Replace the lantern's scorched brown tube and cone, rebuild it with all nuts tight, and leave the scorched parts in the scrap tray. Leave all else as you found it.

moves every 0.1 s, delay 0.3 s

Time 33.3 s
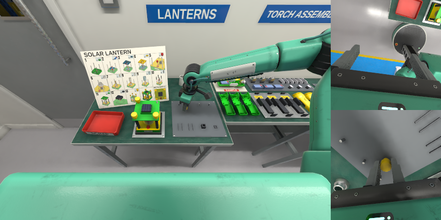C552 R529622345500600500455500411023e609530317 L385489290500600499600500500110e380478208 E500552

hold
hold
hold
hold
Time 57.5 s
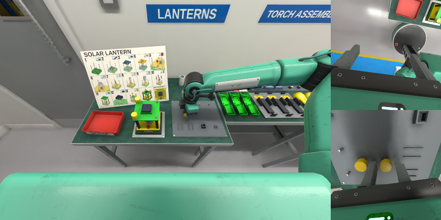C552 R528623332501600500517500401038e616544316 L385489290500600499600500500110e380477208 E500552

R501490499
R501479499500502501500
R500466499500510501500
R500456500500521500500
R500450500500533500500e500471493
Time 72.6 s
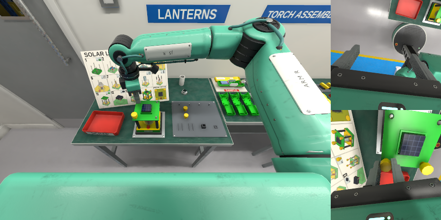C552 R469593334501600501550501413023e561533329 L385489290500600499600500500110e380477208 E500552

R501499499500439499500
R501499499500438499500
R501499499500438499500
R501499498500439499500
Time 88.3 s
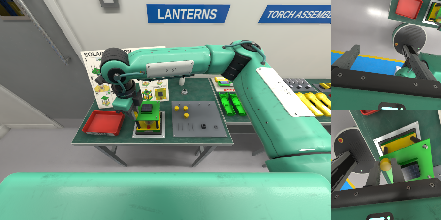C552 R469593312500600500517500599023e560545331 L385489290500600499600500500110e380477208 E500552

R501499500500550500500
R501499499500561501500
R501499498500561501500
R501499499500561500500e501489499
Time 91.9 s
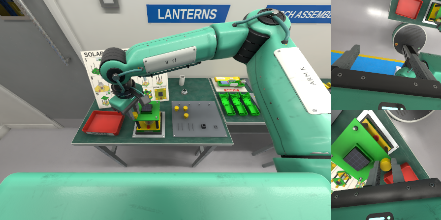C552 R469593312500600500473500404023e560529328 L385489290500600499600500500110e380477208 E500552

R501499500501438500500
R501499499501438500500
R501499499501439500500
R501499499501439500500
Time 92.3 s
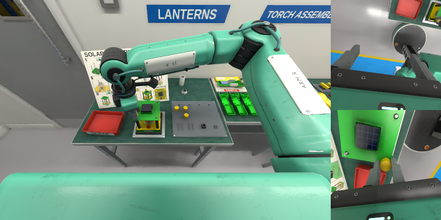C552 R469593312500600500558500419023e560535330 L385489290500600499600500500110e380477208 E500552

R502499499501439500500
R502499500501439501500
R501499500501439500500e500507501
R501500500501438500500
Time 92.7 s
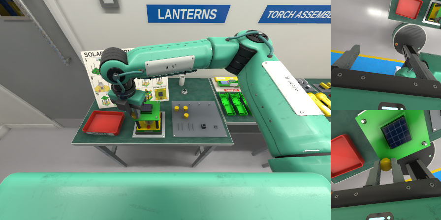C552 R469593312500600500599500484023e560538330 L385489290500600499600500500110e380477208 E500552

R501500499501438500500
R501500499501439500500
R501499499500443500500
R501499499500464500500
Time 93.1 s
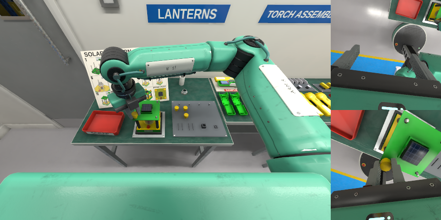C552 R469592312500600501574500567023e560542331 L385489290500600499600500500110e380477208 E500552

R501499499500486500500
hold
hold
R502499499500525500515
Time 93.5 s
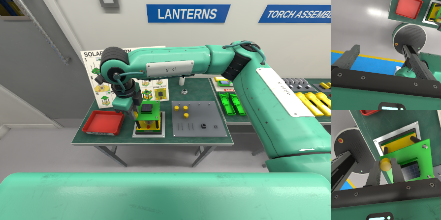C552 R469592312500600500518500598023e560545331 L385489290500600499600500500110e380477208 E500552

R502499499500550500500
R501499499500561501500
R500499499500561501500e502489499
R501499499500561500500
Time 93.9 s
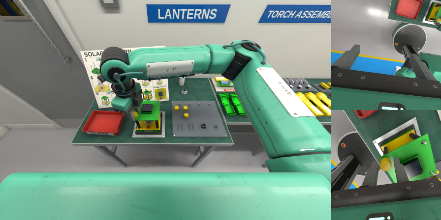C552 R469593312500600501540499592038e560545331 L385489290500600499600500500110e380477208 E500552

R501500499499561500500
R501500499499561501500
R501499500500561501500
R501499499500561500500
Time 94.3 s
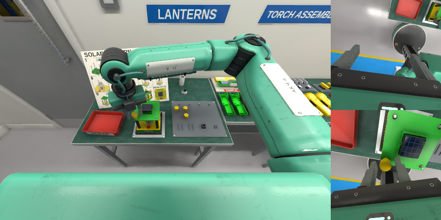C552 R469593312500600501597500526038e560541331 L385489290500600499600500500110e380477208 E500552

R501499498500561500500e498486497
R501499499500561500500
R501499499500561501500
R501499499500562501500
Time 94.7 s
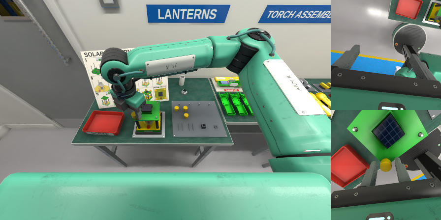C552 R469593312500600501573501432038e560535330 L385489290500600499600500500110e380477208 E500552

R501499499499562500500
R501499499499561500500
R501499499500561501500
R501499499500561500500e499482495
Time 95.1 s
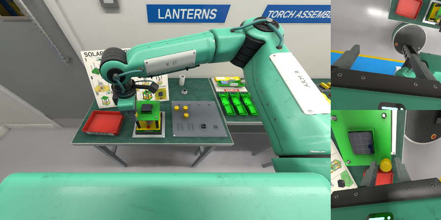C552 R469593312500600501503501400038e560531329 L385489290500600499600500500110e380477208 E500552

R501499499500561500500
R501499499500561500500
R501499499500561500500
R501499499500561500500
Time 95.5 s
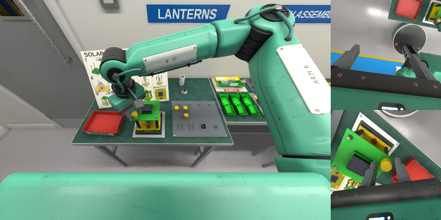C552 R469593312500600500424500435038e560525327 L385489290500600499600500500110e380478208 E500552

R501499499500553500462
R501499499500511500500
R501499499500466500500
R501499499500444500500
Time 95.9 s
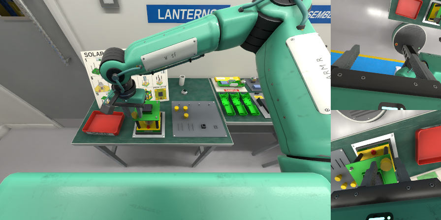C552 R469593312500600500402500518038e559518324 L385489290500600499600500500110e380477208 E500552

R501499499500439500500
R501499499500438500500e502516506
R501499499500439500500
R501499499501439500500
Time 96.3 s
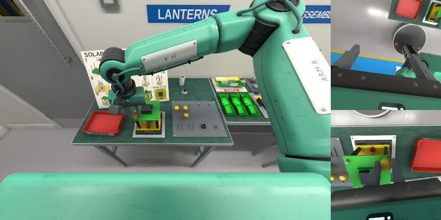C552 R469593312500600500404501472023e559520325 L385489290500600499600500500110e380477208 E500552

R502499499501439500500
R502499500500439500500
R502499500501438500500
R501500500501438500500
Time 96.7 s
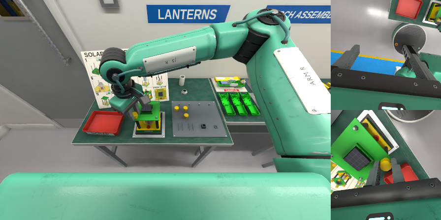C552 R469593312500600501462501407023e560527328 L385489290500600499600500500110e380477208 E500552

R501500500501439500500
R501500500501439500500
R502499500501439500500
R502499500501439500500e500507501
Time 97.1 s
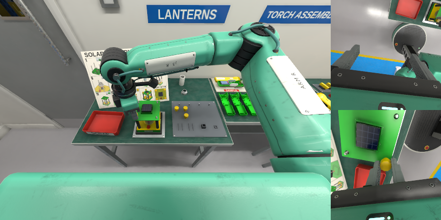C552 R469593312500600500558500419023e560535330 L385489290500600499600500500110e380477208 E500552

R502499500501439500500
R501500500501439500500
R501500500501439500500
R501500500501438500500
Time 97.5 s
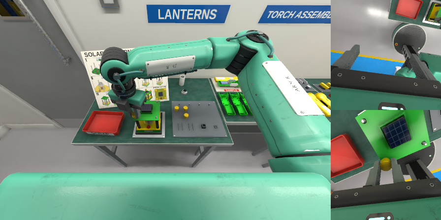C552 R469592312500600500600500495023e560539331 L385489290500600499600500500110e380477208 E500552

R501499500501438500500
R501499500501439501500
R501499499501443501500
R501500499501464500500
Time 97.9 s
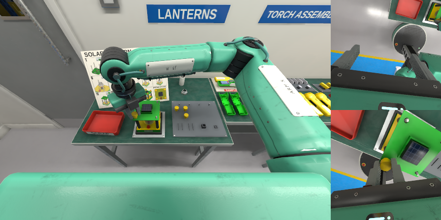C552 R469593312500600500574500567023e560543331 L385489290500600499600500500110e380477208 E500552

R501500499501486500500
hold
hold
R501499499500525500515
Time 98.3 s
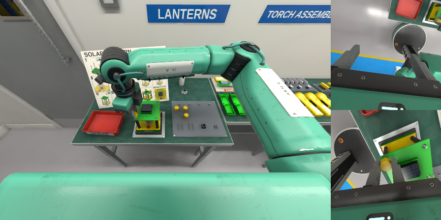C552 R469592312500600500518500598023e560546331 L385489290500600499600500500110e380477208 E500552

R501499499500550500500
R501499499500561500500e501489499
R501499499500561501500
R501499499500561501500
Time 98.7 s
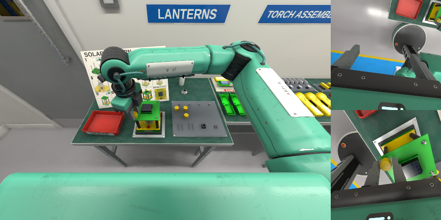C552 R469592312500600500550500587038e560545331 L385489290500600499600500500110e380477208 E500552

R501500499500561500500
R501499499500561500500
R501499499500561500500
R501499499500561501500e501488498
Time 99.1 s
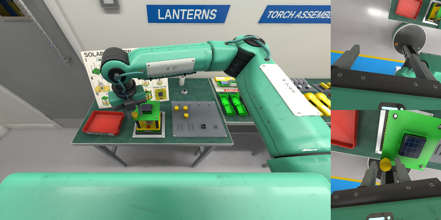C552 R469593312500600501597500526038e560542331 L385489290500600499600500500110e380477208 E500552

R501499499500561501500
R501499499500562501500
R501500499499562500500
R501499499499561500500
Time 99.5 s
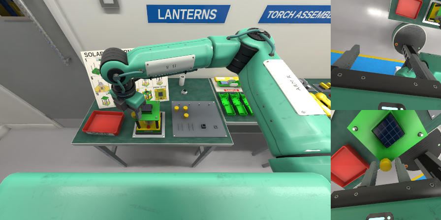C552 R469593312500600501581501441038e560537330 L385489290500600499600500500110e380478208 E500552

R501499499500561501500e500485496
R501499499500561501500
R501498499500561500500
R501499499500561500500
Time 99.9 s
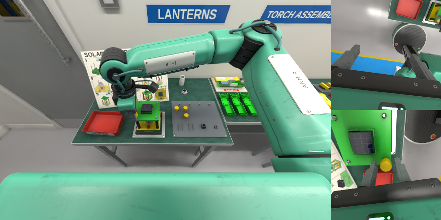C552 R469593312500600500504500400038e560533329 L385489290500600499600500500110e380477208 E500552

R501499499500561500500
R501499499500561500500
R501499499500561501500e497481493
R501499499500561501500
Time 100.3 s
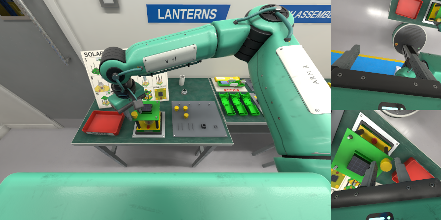C552 R469593312500600501424501435038e560526327 L385489290500600499600500500110e380477208 E500552

R501499498500553500462
R501499499500512500500
R501499499500467500500
R501500500500443500500
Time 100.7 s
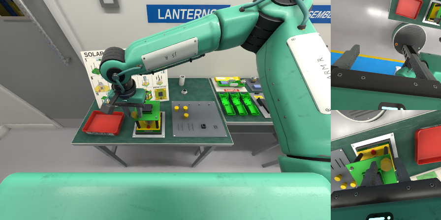C552 R469593312500600501403500525037e559516324 L385489290500600499600500500110e380477208 E500552

R501499500500438500500
R501499500500439500500
R501500499500439500500
R501499499501439500500
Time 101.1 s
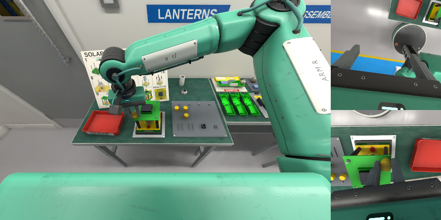C552 R469593312500600501404500472023e560520325 L385489290500600499600500500110e380477208 E500552

R501499499501439500500e500514504
R501499499501439500500
R501499499501438500500
R501499499501438500500
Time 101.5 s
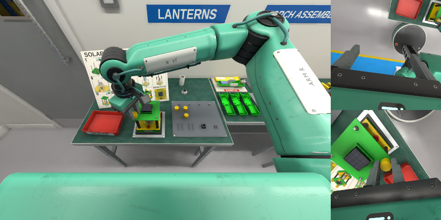C552 R469592312500600500472500404023e560530328 L385489290500600499600500500110e380477208 E500552

R501499499501439500500
R501499499501439500500
R501499499501439500500e501509502
R501499499501439500500
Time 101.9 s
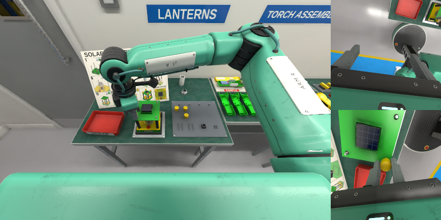C552 R469592312500600500549500413023e560534329 L385489290500600499600500500110e380477208 E500552

R501499499501438500500
R501500500501438501500
R501499500501439501500
R501499499501439500500
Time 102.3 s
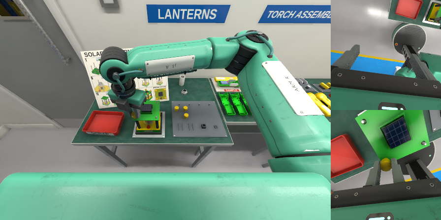C552 R469592312500600500600500495023e560540331 L385489290500600499600500500110e380477208 E500552

R501500499501439500500
R501500499500439500500
R502499499500443500500
R502498499501464500500
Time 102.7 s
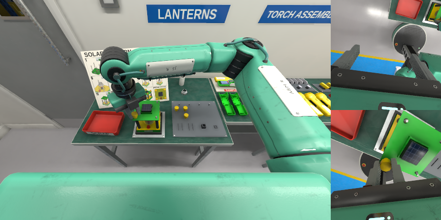C552 R469592312500600501566499575023e560544331 L385489290500600499600500500110e380477208 E500552

R501496499501486500500
R501494500
R501493500
R501495499
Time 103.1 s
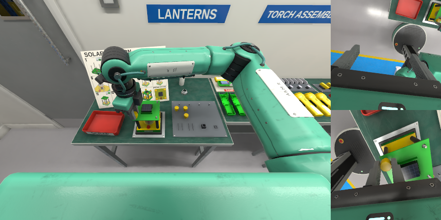C552 R469592312499600501517499599023e560546331 L385489290500600499600500500110e380477208 E500552

hold
hold
hold
R502490499500512500500
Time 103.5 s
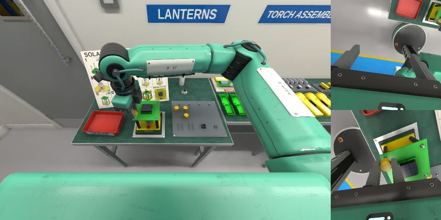C552 R469590312499600501517499599023e560545331 L385489290500600499600500500110e380477208 E500552

R505482501500524500500e504483498
R515481505499535500500
R527487510499543500500
R535493514499548500500
R539497515499550500500
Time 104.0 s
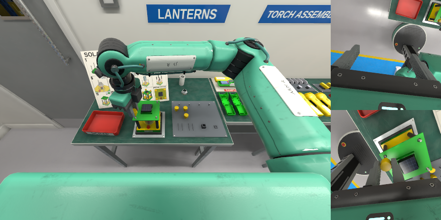C552 R470587312500600501534499594023e561542331 L385489290500600499600500500110e380477208 E500552

R539499516500551500500
R539499516500552500500
R539499515500552500500e540493490
R539500515499552500500e539492488
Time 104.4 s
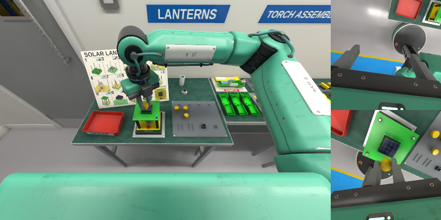C552 R485583318499600500590501544023e579537329 L385489290500600499600500500110e380477208 E500552

R539501515499552500500
R538505516500552500500
R535513514500552500500
R530522511500552500500
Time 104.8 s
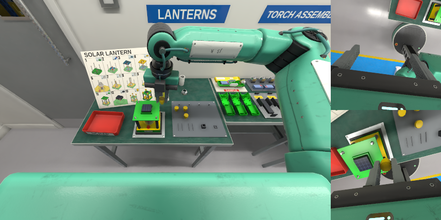C552 R499583325499600500598501479023e592535325 L385489290500600499600500500110e380478208 E500552

R520531507500552500500e518508493
R511537504500551500500e507511498
R505540501499551500500e502513501
R502541500500551500500
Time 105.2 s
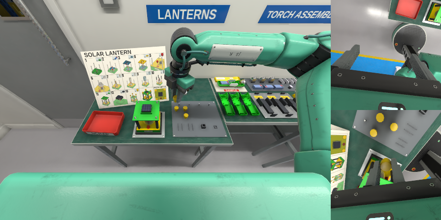C552 R514591331499600500547501412023e608538320 L385489290500600499600500500110e380478208 E500552

R501540499500549500500
R501538499500543500500
R501532499500526500500
R500525499
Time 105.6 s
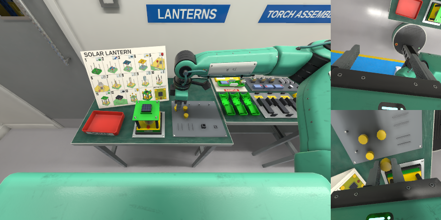C552 R516606332500600500483500401023e608541320 L385489290500600499600500500110e380477208 E500552

R500516499
R501511499
R501505499
R501503499500500500515
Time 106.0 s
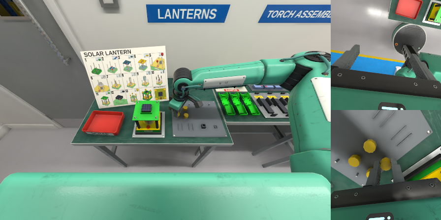C552 R516620332500600500446500416023e607549321 L385489290500600499600500500110e380477208 E500552

hold
hold
hold
hold
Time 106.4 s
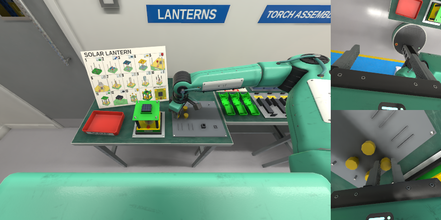C552 R516623332500600500446500416037e607551322 L385489290500600499600500500110e380478208 E500552

hold
hold
hold
R501490499
